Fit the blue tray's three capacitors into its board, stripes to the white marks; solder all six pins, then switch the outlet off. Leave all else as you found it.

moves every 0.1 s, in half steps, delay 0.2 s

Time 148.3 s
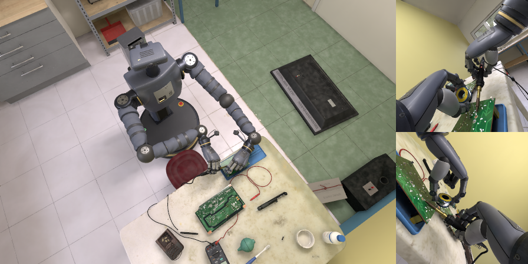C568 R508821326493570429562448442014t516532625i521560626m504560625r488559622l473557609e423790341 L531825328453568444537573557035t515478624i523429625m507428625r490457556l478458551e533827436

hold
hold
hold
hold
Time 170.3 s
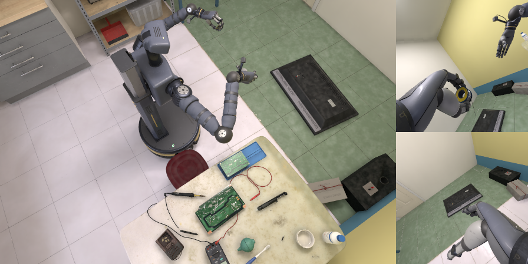C568 R563806479499558582594528481096t515488623i521601626m504606625r488606622l471605602e525795370 L522808568566567466440574531034t516477624i523428625m506427625r490457556l478458551e410835592

R499500498 B504500495
B510500486
Lt500484496i499508498 B516500477
R504502500 L504502500 B522500470
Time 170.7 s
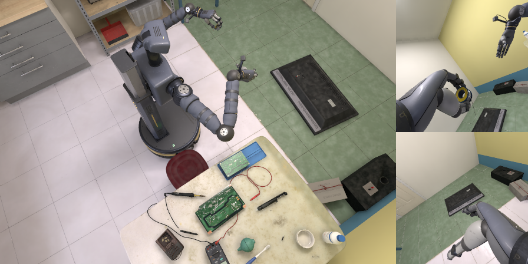C568 R563805480499558582594528481096t515488623i521601626m504606625r488606622l471605602e525795369 L523808569566567466440574531034t516477624i523428625m506427625r490457556l478458551e413835593

B527499462
R501500497 L502500499 B533499454
L502500499500502500500 B538498448
L502500499 B542498442
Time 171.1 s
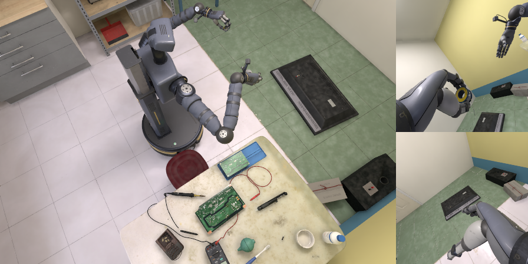C568 R573805471508558581592528472096t515488623i521601626m504606625r488606622l471605602e523795364 L542808564562567460444574536034t515477624i523429625m506427625r490457556l478458551e437835599

R502502499500502500500 B546497437
B550497433
B554496428
L502500499 B556496424
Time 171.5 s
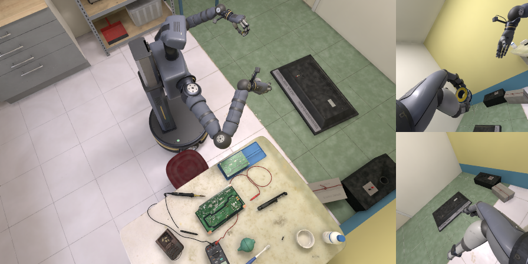C568 R588805453523558578585528455096t515488623i521601626m504606625r488606622l471605602e519795357 L574808550554567449452574546034t515477624i523429625m506427625r490457556l478458551e479835604

B558496422
L501500497 B559496421
B560495418
B560495418
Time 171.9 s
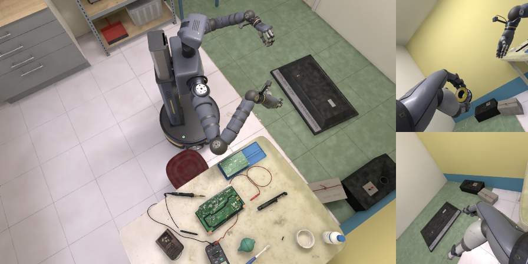C568 R603806426540558571572528436096t515488623i521601626m504606625r488606622l471605602e513795349 L612808524540567438464574556034t515477624i523429625m506427625r490457556l478458551e533835598

B560495420
B559495422
B557495424
B554496428
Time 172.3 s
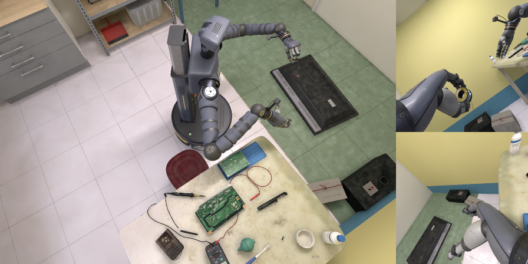C568 R610806394557558559554528420096t515488623i521601626m504606625r488606622l471605602e504795342 L644808486523567429479574564034t515477624i523429625m506427625r490457556l478458551e586835578

B551496432
B548496435
L498498501 B545497440
L498498501 B541497447
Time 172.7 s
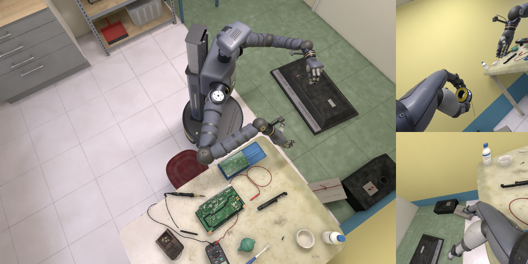C568 R610806365569558544535528410096t515488623i521601626m504606625r488606622l471605602e495795338 L663808448507567426494574567034t515477624i523429625m506427625r490457556l478458551e626835551

B536497453
B530498460
R498498501 B524498470
L498498504 B519499477
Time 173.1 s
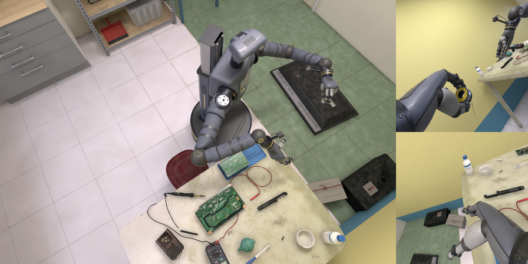C568 R606806344575558533519528406096t515488623i521601626m504606625r488606622l471605602e489795337 L672808417495567426505574567034t515477624i523429625m506427625r490457556l478458551e651835527

R501498502 L500498504 B513499484
R502498503500498500500 L500498504500498500500 B507499491
B502499494
B500499489
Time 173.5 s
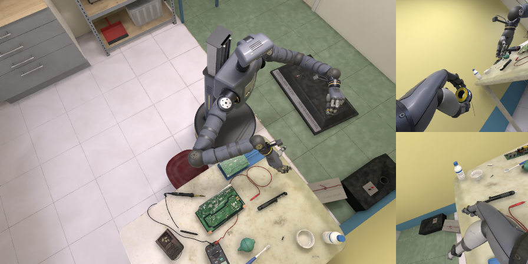C568 R605806336577558528514528405096t515488623i521601626m504606625r488606622l471605602e488795336 L675808405490567427509574567034t515477624i523429625m506427625r490457556l478458551e659835518

B499499479
B500499468
R496500498 L498500497 B500499459
B500499451
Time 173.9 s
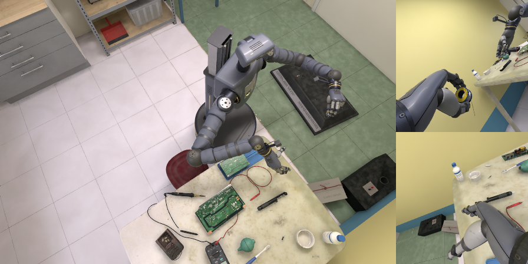C568 R600806334578558526511528405096t515488623i521601626m504606625r488606622l471605602e481795339 L673808400488567427511574566034t515477624i523429625m506427625r490457556l478458551e661835512

B500499444
R498500501500502500500 B500499438
L499500498 B499499432
L499500498500502500500 B499499427
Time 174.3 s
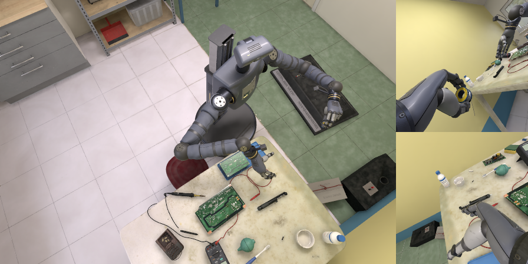C568 R579805327581558513495528404096t515488623i521601626m504606625r488606622l471605602e461795350 L661808380477567430521574564034t515477624i523429625m506427625r490457556l478458551e668835491

R497500499 B500499423
B500499421
B499499421
B499499421
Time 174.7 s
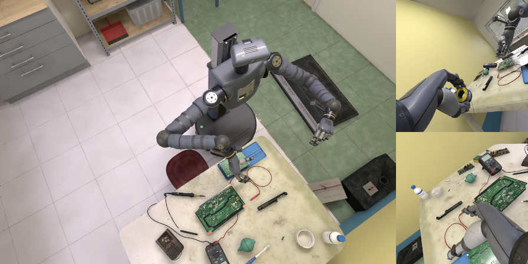C568 R546806322582558494473528408096t515488623i521601626m504606625r488606622l471605602e437795372 L638808355461567437535574557034t515477624i523429625m506427625r490457556l478458551e670835461

B499499422
B499498425
B499498430
L501498502 B499498435
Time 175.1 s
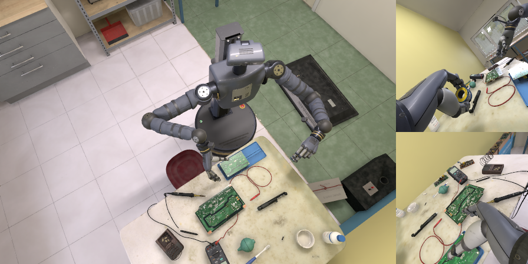C568 R512806325578558475452528417096t515488623i521601626m504606625r488606622l471605602e418795400 L609808335447567448548574547034t515477624i523429625m506427625r490457556l478458551e666835431

R503498501 B499498442
B499498450
B499498458
L503500501 B499498467
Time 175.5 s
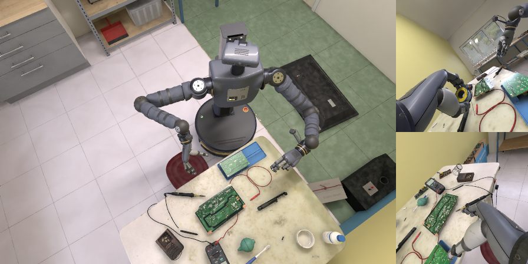C568 R486806333572558461437528427096t515488623i521601626m504606625r488606622l471605602e408795423 L583808325438567459556574537034t515477624i523429625m506427625r490457556l478458551e657835410

B499498477
R502500499 L503500501500498500500 B500498488
R503500498500498500500
L503500501
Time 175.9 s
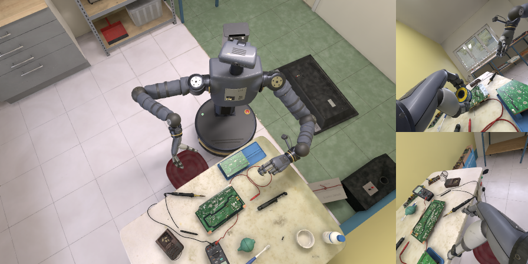C568 R474806339568558454431528433096t515488623i521601626m504606625r488606622l471605602e405795433 L571808322435567465559574532034t515477624i523429625m506427625r490457556l478458551e653835402

R503500501500500500500
R501500502
hold
hold
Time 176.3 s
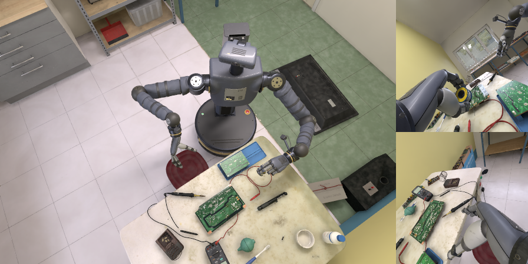C568 R475806339568557455431528433096t515488623i521601626m504606625r488606622l471605602e405795433 L571808322435567464559574532034t515477624i523429625m506427625r490457556l478458551e653835402

L510502497504492500500 B500500500
L520504491509482499500
L530506485512474497500
L536506482515468498500
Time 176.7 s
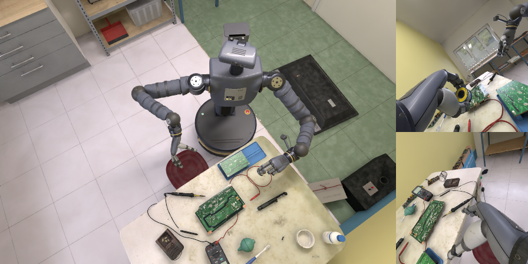C568 R475806339568557455432528433096t515488623i521601626m504606625r488606622l471605602e405795433 L573809322437568463558573537034t515477624i523429625m506427625r490457556l478458551e655834404

L537508481517466497500
L538506483517466497500
L538506483517466497500
L537506481517466497500
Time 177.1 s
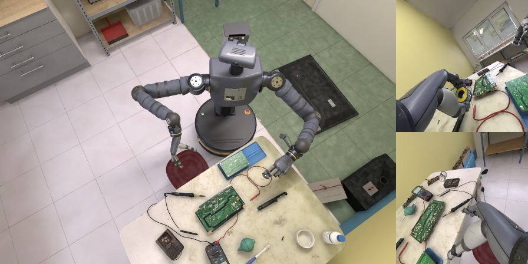C568 R475806339568557455431528433096t515488623i521601626m504606625r488606622l471605602e405795433 L580811318447574458548567557034t514477624i523429625m506427625r490457556l478458551e661829407

L536508479518466499500
L536508479518466499500
L536508482517468497500
L536508482517468497500
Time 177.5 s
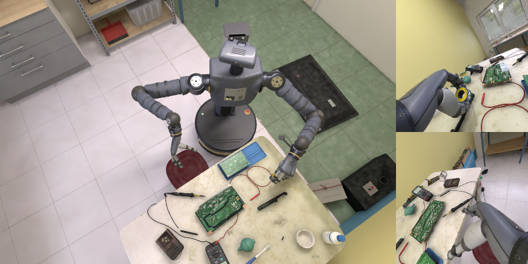C568 R475806339568557455431528433096t515488623i521601626m504606625r488606622l471605602e405795433 L589812313459580456531557576034t514477624i523429625m506427625r490457556l478458551e661827406

L537508481517466497500
L536508479517466497500
L536508479517466497500
L536506479519466496500
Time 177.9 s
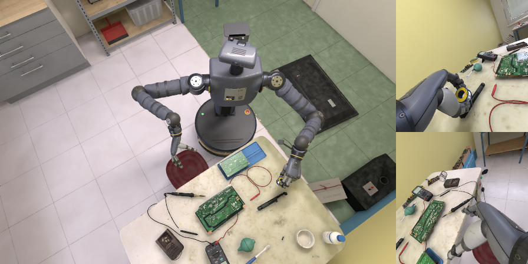C568 R475806339568557455431528433096t515488623i521601626m504606625r488606622l471605602e405795433 L598815309472586458512546588034t514477624i523429625m506427625r490457556l478458551e660826403

L536508479519466496500
L536508479517466497500
L536508479517468497500t502484496m501508498
L538508478517468497500
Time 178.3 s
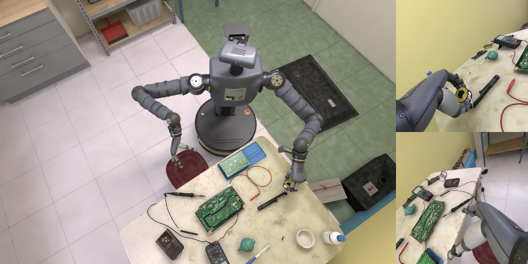C568 R475806339568557455431528433096t515488623i521601626m504606625r488606622l471605602e405795433 L607817304483592465489534593034t514477624i523429625m506427625r490457556l478458551e656823397

L538508478517466497500
L538508478516466495500
L536508479516468495500
L536508479517466497500
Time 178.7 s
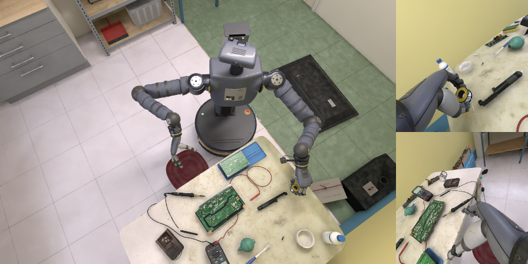C568 R475806339568558455431528433096t515488623i521601626m504606625r488606622l471605602e405795433 L615819300493596474466522591034t515477624i523429625m507427625r490457556l478458551e651820390

L538508478517466497500
L538508478517468497500
L531508482514472496500
L524506486511478498500
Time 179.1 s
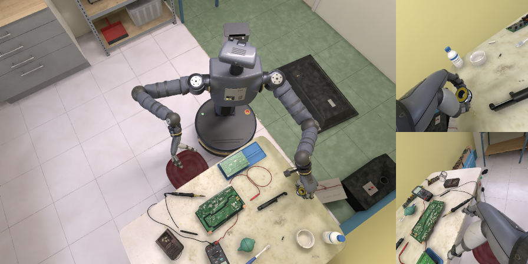C568 R475806339568557455431528433096t515488623i521601626m504606625r488606622l471605602e405795433 L624821296500599486444512582034t515477624i523429625m507427625r490457556l478458551e645815384

L514502492506488499500
hold
hold
hold
